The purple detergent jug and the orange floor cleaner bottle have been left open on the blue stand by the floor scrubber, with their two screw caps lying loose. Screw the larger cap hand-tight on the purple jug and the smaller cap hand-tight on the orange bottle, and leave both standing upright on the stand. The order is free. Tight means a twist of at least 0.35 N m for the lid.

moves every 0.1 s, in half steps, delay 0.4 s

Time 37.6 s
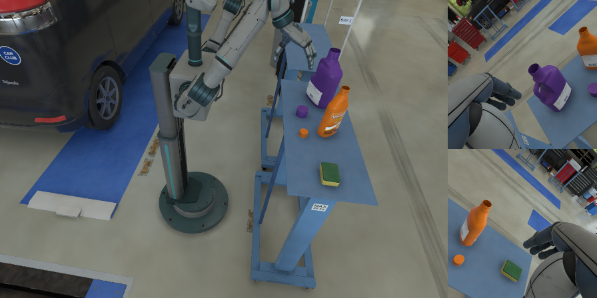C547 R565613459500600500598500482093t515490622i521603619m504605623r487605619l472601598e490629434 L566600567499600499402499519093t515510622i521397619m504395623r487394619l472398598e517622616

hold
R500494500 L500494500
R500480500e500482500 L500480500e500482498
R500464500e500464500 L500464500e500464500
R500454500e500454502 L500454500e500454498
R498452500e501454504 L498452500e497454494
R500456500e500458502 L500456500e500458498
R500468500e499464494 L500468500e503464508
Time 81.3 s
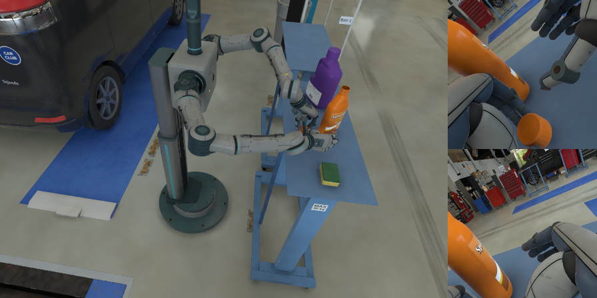C547 R613690454530541586594501466087t515496622i521598621m504599623r488599620l472598600e489665412 L602703474501600500400501496031t515484622i523435622m508441624r492472567l483470558e551641557

R500500514500516500500 L494414527500478500500i500501500e483456509
R500500524500522500500 L491400540500470500500t501485497m497515493r499499498e479450510
R501498532500526500500 L488404547500464500500t501483496i499503499m497516492e475450508
R502498534502528500500 L490406548502462500500t501481496i499504500m497517492e472452505
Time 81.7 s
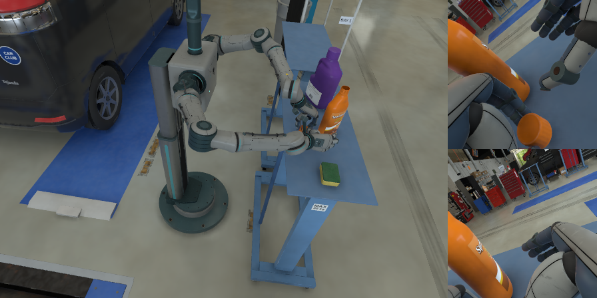C547 R614690455531541586594501466087t515496622i521598621m504599623r488599620l472598600e490660412 L602702475500600500400500496031t514484622i523434622m508440624r492472565l483469557e551641557

R501498530502530500500 L492408550502462500500t501480495i499504499m499518491e470456501
R503500528500530500500 L492408548500462502500t501477495i500506499m500519491r500500499e467458497
R502502524498530502500 L490410548500462502500i500508498m500517492e466462494
R502502522498528502500 L490408548502462500500e464464490
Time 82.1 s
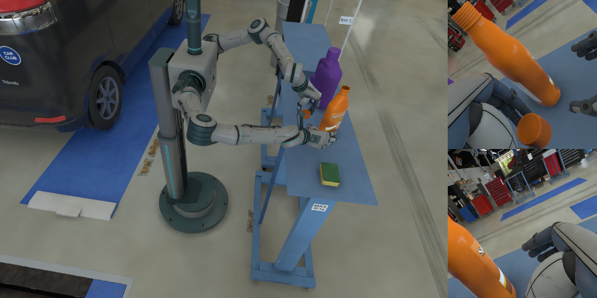C547 R614690459543541580588501452087t515496622i521598621m504599623r488599620l472598600e490652413 L601683482501600499403501475031t514483622i523434622m506441624r492471564l483469557e547630560

R501502520500524500500 L490412548502462500500i499510498m502512495e463470484
R501502518500516500500 L491422542502466502500t500479495i498512498e468478481
R502502512500510502500 L494436534502472502500e468482477
R503502506500506502500 L496452523500478500500t500480495i497517496m502508497e470486477
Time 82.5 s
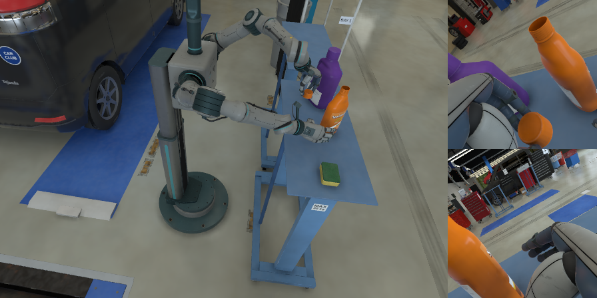C547 R615689463558540571577501436087t515496622i521598621m504599623r488599620l472598600e496631424 L599665491501600499412500452028t515483622i523435622m504444623r492471564l483469556e540621560

L497464517500484500500t500483495i498516496m502506497
L497482509t500486497i498514497m502505499
Lm501503499
L502500502t502496500i500499501m501498501
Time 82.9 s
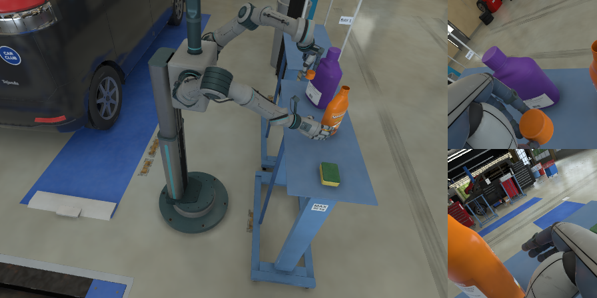C547 R615689467569540561566501425087t515496622i521598621m504599623r488599620l472598600e501622434 L597648501501600500427500431020t514478622i524433623m503453620r492471564l483469556e533615557

Lt501501503i502493502m501492503r499497514l499499514
Lt500500503i502494502
Lt500499502i501497501
Lt500495500
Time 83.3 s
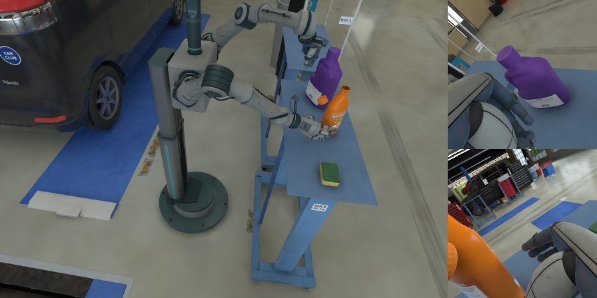C547 R616689467569541559565501424087t515496622i521598621m504599623r488599620l472598600e501621435 L596641504500600500434500425000t514466619i522446620m505457620r492471564l483469556e530615555

Lt500493500i500503499
Li500504499
Lt500495500
Lt500496500i500498501
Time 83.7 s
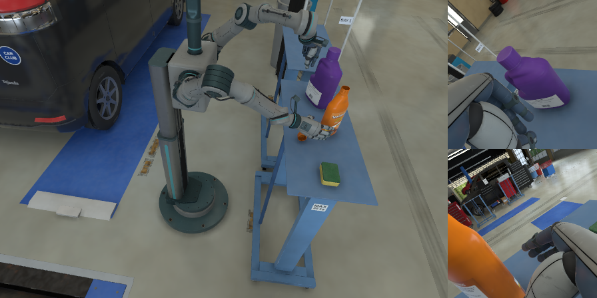C547 R616690467569541560565501424087t515496622i521598621m504599623r488599620l472598600e501621435 L597641504500600500434500425006t515466622i524440622m506449623r491469577l482468569e530615555

hold
Li500503500
Li500504499
Li500505499
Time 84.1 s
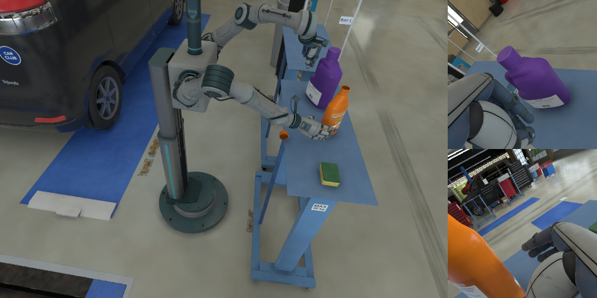C547 R616690467569541560565501424087t515496622i521598621m504599623r488599620l472598600e501621435 L597641504500600500434500425000t515459622i524444621m506449623r491468578l481468570e530615555

Lt500496499i500501500m500503499
Lt501488495i499504499m499507497r500501497l501500499
Lt502481491i498508498m499510495r500501496l502501496
Lt501489495i499504499m499506497r500501496
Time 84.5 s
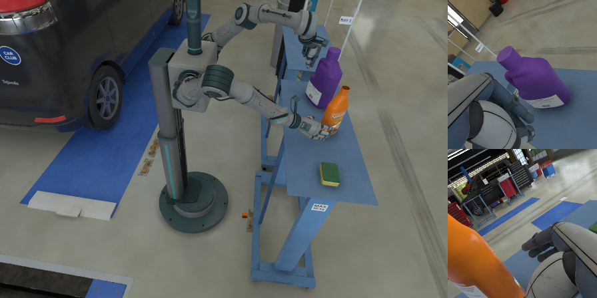C547 R616690467569541560565501424087t515496622i521598621m504599623r488599620l472598600e501621435 L597641504500600500434500425000t515458622i524445621m506448623r491468578l481468570e530615555

Lt500497499i499500500m500502499r500501496l502500496
Lr500501496l501501496
Lr500501496l501500497
Lt500496498i500501500m499502499r500501496l500500499
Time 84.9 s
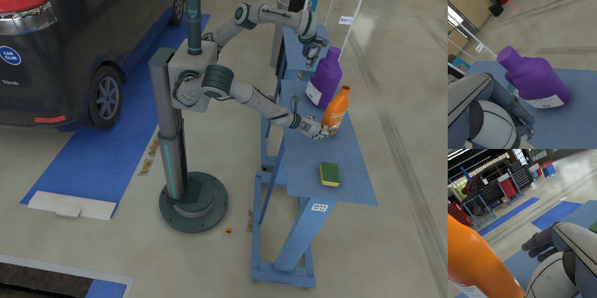C547 R616690467569541560565501424087t515496622i521598621m504599623r488599620l472598600e501621435 L597641504500600500434500425000t516456622i524447621m506449623r491468577l482468569e530615555

hold
hold
hold
hold
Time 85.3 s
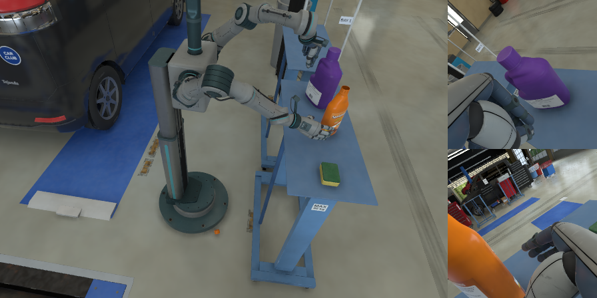C547 R616690467569541560565501424087t515496622i521598621m504599623r488599620l472598600e501621435 L597641504500600500434500425000t516456622i523446621m506449623r491470572l483469563e530615555

hold
hold
hold
hold
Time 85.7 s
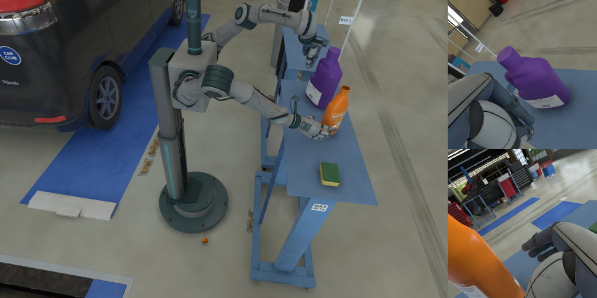C547 R616690467569541560565501424087t515496622i521598621m504599623r488599620l472598600e501621435 L597641504500600500434500425000t515456622i523446621m505449623r492470571l483469563e530615555

hold
hold
hold
hold
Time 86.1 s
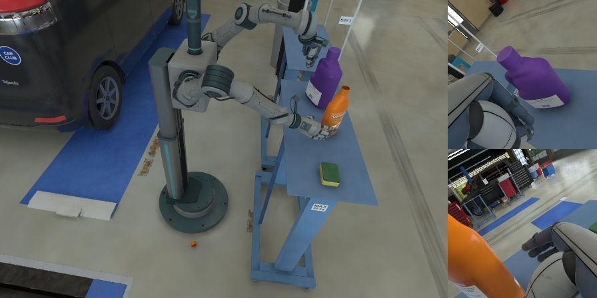C547 R616690467569541560565501424087t515496622i521598621m504599623r488599620l472598600e501621435 L597641504500600500434500425000t515456622i523446621m505449623r492470571l483469563e530615555

hold
hold
hold
hold
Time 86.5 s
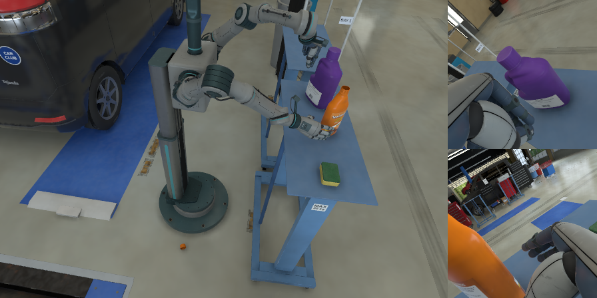C547 R616690467569541560565501424087t515496622i521598621m504599623r488599620l472598600e501621435 L597641504500600500434500425000t515456622i523446621m505449623r492470571l483469563e530615555

hold
hold
hold
hold
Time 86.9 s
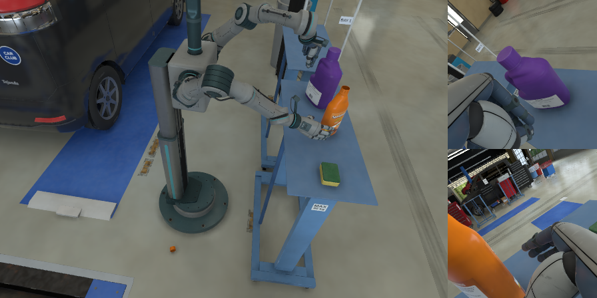C547 R616690467569541560565501424087t515496622i521598621m504599623r488599620l472598600e501621435 L597641504500600500434500425000t515456622i523446621m505449623r492470571l483469563e530615555

hold
hold
hold
hold
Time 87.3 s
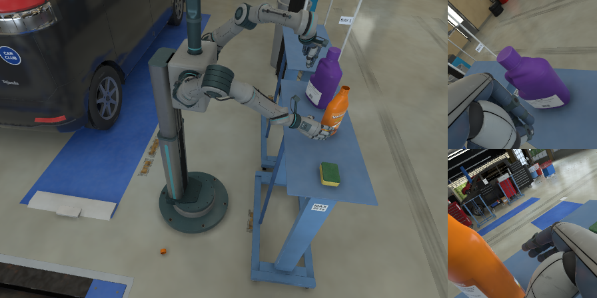C547 R616690467569541560565501424087t515496622i521598621m504599623r488599620l472598600e501621435 L597641504500600500434500425000t515456622i523446621m505449623r492470571l483469563e530615555

hold
hold
hold
hold
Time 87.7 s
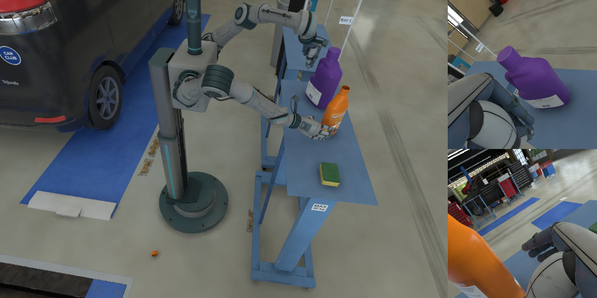C547 R616690467569541560565501424087t515496622i521598621m504599623r488599620l472598600e501621435 L597641504500600500434500425000t515456622i523446621m505449623r492470571l483469563e530615555

hold
hold
hold
hold
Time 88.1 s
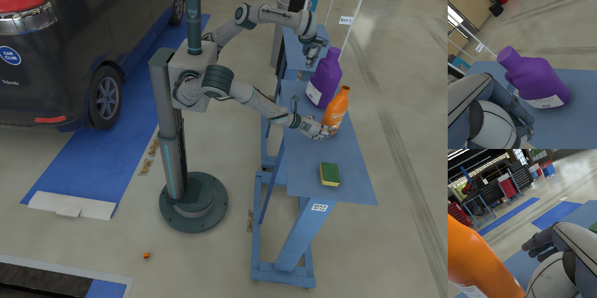C547 R616690467569541560565501424087t515496622i521598621m504599623r488599620l472598600e501621435 L597641504500600500434500425000t515456622i523446621m505449623r492470571l483469563e530615555

hold
hold
hold
hold
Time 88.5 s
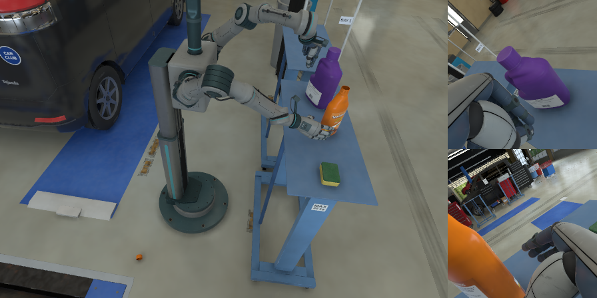C547 R616690467569541560565501424087t515496622i521598621m504599623r488599620l472598600e501621435 L597641504500600500434500425000t515456622i523446621m505449623r492470571l483469563e530615555

hold
hold
hold
hold
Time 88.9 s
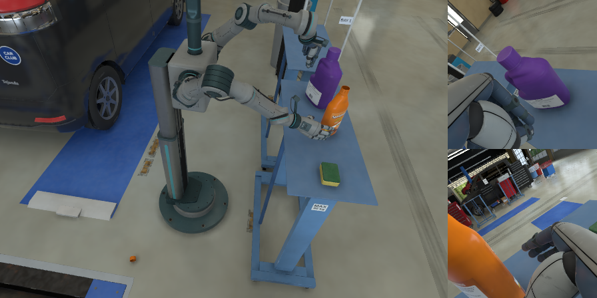C547 R616690467569541560565501424087t515496622i521598621m504599623r488599620l472598600e501621435 L597641504500600500434500425000t515456622i523446621m505449623r492470571l483469563e530615555

hold
hold
hold
hold
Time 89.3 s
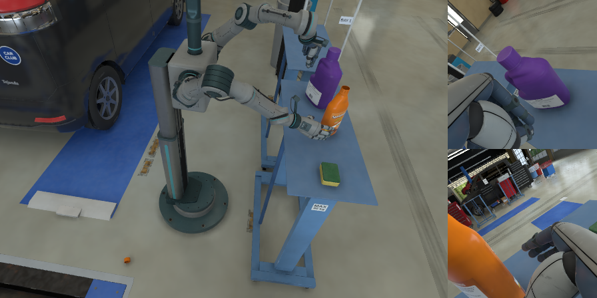C547 R616690467569541560565501424087t515496622i521598621m504599623r488599620l472598600e501621435 L597641504500600500434500425000t515456622i523446621m505449623r492470571l483469563e530615555

hold
hold
hold
hold
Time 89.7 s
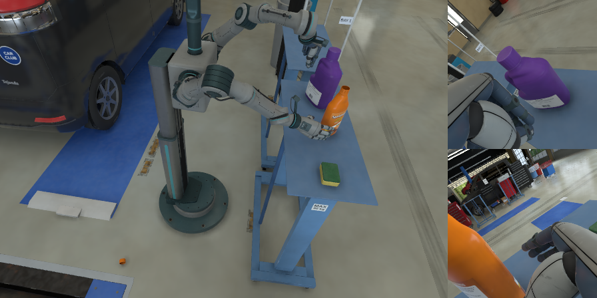C547 R616690467569541560565501424087t515496622i521598621m504599623r488599620l472598600e501621435 L597641504500600500434500425000t515456622i523446621m505449623r492470571l483469563e530615555

hold
hold
hold
hold
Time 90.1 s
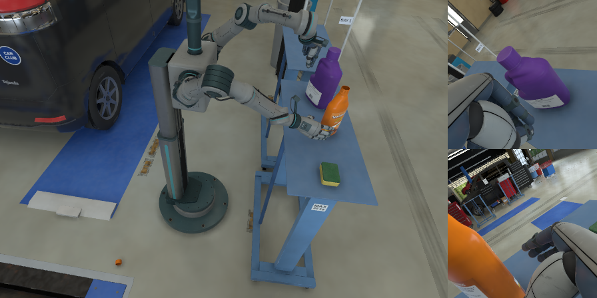C547 R616690467569541560565501424087t515496622i521598621m504599623r488599620l472598600e501621435 L597641504500600500434500425000t515456622i523446621m505449623r492470571l483469563e530615555

hold
E496507
E482529
E463561
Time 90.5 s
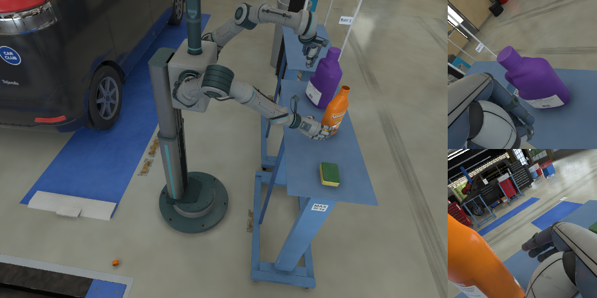C547 R616690467569541560565501424087t515496622i521598621m504599623r488599620l472598600e501621435 L597641504500600500434500425000t515456622i523446621m505449623r492470571l483469563e530615555

E444592
E433610
E433610
E445590
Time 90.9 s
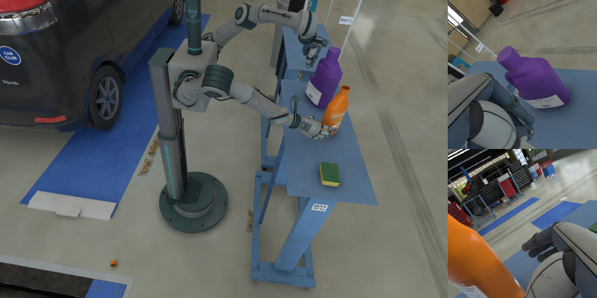C547 R616690467569541560565501424087t515496622i521598621m504599623r488599620l472598600e501621435 L597641504500600500434500425000t515456622i523446621m505449623r492470571l483469563e530615555

E465557
hold
hold
hold
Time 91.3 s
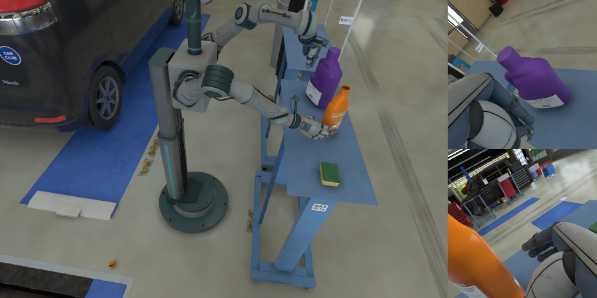C547 R616690467569541560565501424087t515496622i521598621m504599623r488599620l472598600e501621435 L597641504500600500434500425000t515456622i523446621m505449623r492470571l483469563e530615555

hold
hold
hold
hold
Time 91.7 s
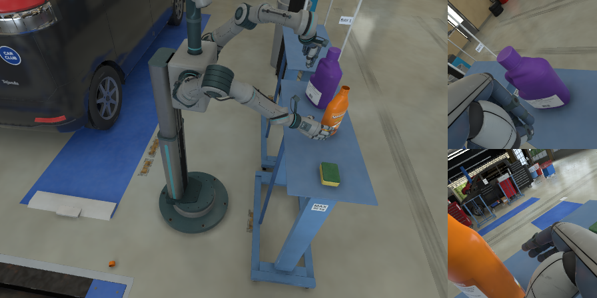C547 R616690467569541560565501424087t515496622i521598621m504599623r488599620l472598600e501621435 L597641504500600500434500425000t515456622i523446621m505449623r492470571l483469563e530615555

Re507484522
Re514470544
Re517464556
R499500503e519468559
Re518470562
R500502500e519474566
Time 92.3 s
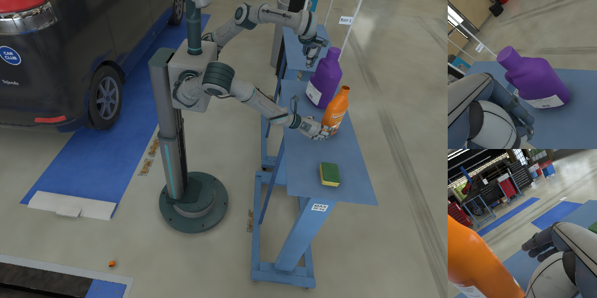C547 R616690467569540560565501424087t515496622i521598621m504599623r488599620l472598600e502620436 L597641504500600500434500425000t515456622i523446621m505449623r492470571l483469563e530615555

Re519478571
R495494496e508480557
R480480484e481480519
R462464467
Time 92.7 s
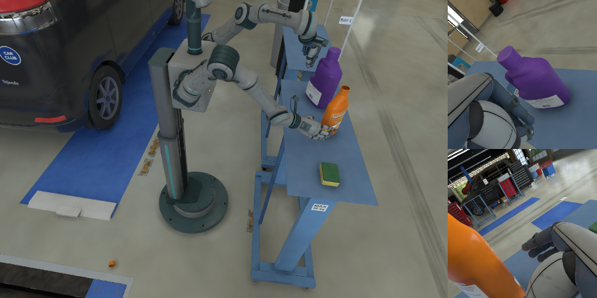C547 R615689467569540560565501424087t515496622i521598621m504599623r488599620l472598600e505613449 L597641504500600500434500425000t515456622i523446621m505449623r492470571l483469563e530615555

R443450448499502503500
R438448444500500507500
R449464457501500509500
R462480467501500509500e444490483
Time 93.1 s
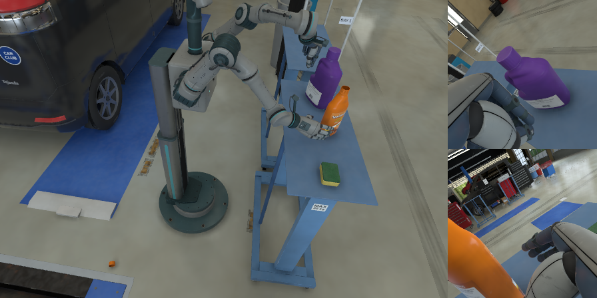C547 R613687465569540560565501424087t515496622i521598621m504599623r488599620l472598600e506608459 L597641505500600500434500425000t515456622i523446621m505449623r492470571l483469563e530615555

R471486469499502510500e474476538
R468486466499504513500e509462611
R453488456501504521500e523466644
R438490444503506531500e520484627
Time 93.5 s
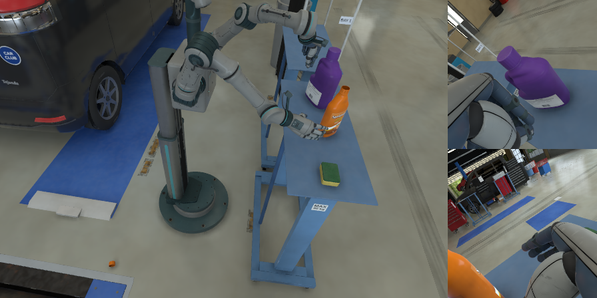C547 R602678455568543559564504423087t515496622i521598621m504599623r488599620l472598600e488604451 L596641504501600500434500425000t515456622i523446621m505449623r492470571l483469563e530615555

R432494434503508538500e519498597
R434500430501508539500e533508578
R439504434501508539500e541514552
R441504438503508538500e537514528
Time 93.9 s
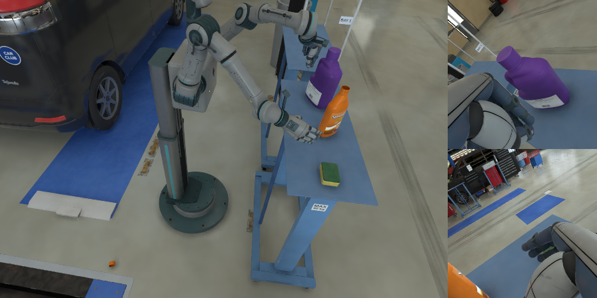C547 R592675446564551558561512422087t515496622i521598621m504599623r488599620l472598600e488598469 L597641505500600500434500425000t515456622i523446621m505449623r492470571l483469563e530615555

R440504439503508538500e547520518
R437504436503506538500e557528511
R439504434503506541500e559532500
R439504434503508541500e563534491
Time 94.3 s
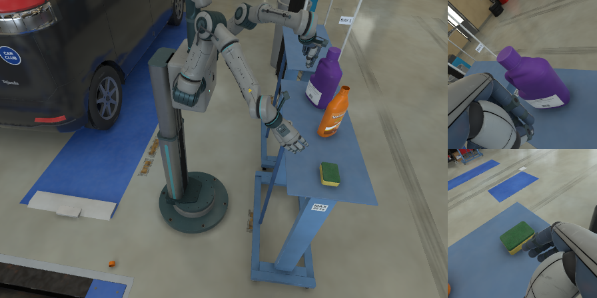C547 R577675431550567555550530418087t515496622i521598621m504599623r488599620l472598600e494598486 L597641504500600500434500425000t515456622i523446621m505449623r492470571l483469563e530615555

R440506436503508538500e565538482
R441506438503506538500e562540470
R440506436503506538500e556544462
R437506436503506538500e543538451
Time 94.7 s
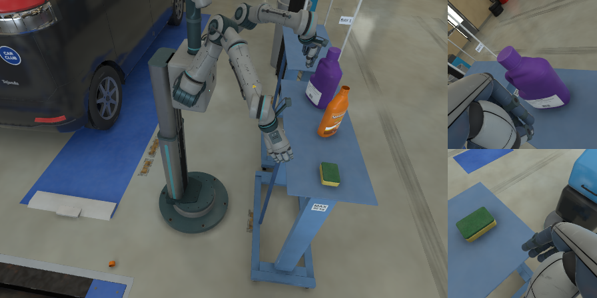C547 R563676418533578554534544417087t515496622i521598621m504599623r488599620l472598600e504604489 L597641504501600500434500425000t515456622i523446621m505449623r492470571l483469563e530615555

R440506436502506537500e527526445
R440504436502506537500e529534441
R437504436503508538500e552568443
R436506437503508538500e567604438
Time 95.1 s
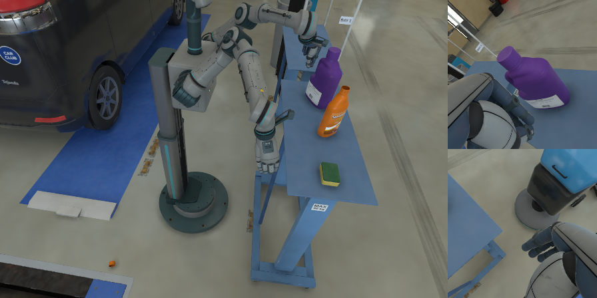C547 R549676404513583554515552416087t515496622i521598621m504599623r488599620l472598600e517612483 L597641504501600500434500425000t515456622i523446621m505449623r492470571l483469563e530615555

R440506436502508537500e560624431
R441506438502508537500e541634419
R445504443503506534500e517628415
R451504453502504529500e498618418
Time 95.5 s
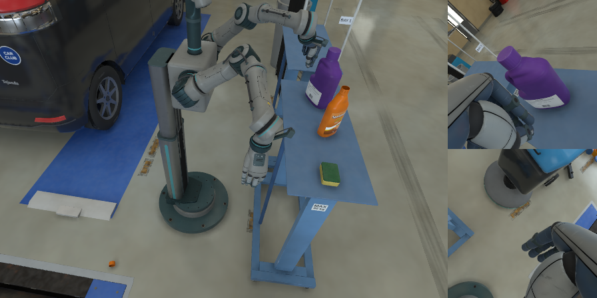C547 R535677391493583556495556417087t515496622i521598621m504599623r488599620l472598600e525622471 L596641504501600500434500425000t515456622i523446621m505449623r492470571l483469563e530615555

R463504464502504522500e484602430
R478504474500502514500e481562448
R490502485500500507500
R497500495
